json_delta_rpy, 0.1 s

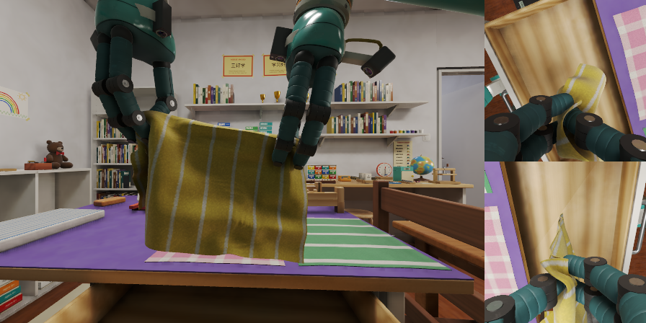R 411 -38 972, -1 22 -98, -100 0 1, 0, tips 0 -4 146, 12 5 146, -12 6 148. L 411 135 1001, -1 0 -100, 92 -40 0, 0, tips 0 5 145, 12 -2 147, -12 0 147. Base. Head 3 0. Camera 183 5 962, 100 5 0, 5 -100 0

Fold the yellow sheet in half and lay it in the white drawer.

{"right": {"position": {"x": 0.7, "y": -1.6, "z": 0.6}, "rotation": {"roll": -1.8, "pitch": -0.3, "yaw": 0.0}}, "left": {"position": {"x": 0.0, "y": 1.6, "z": -3.4}, "rotation": {"roll": 0.0, "pitch": 0.0, "yaw": 3.6}}}
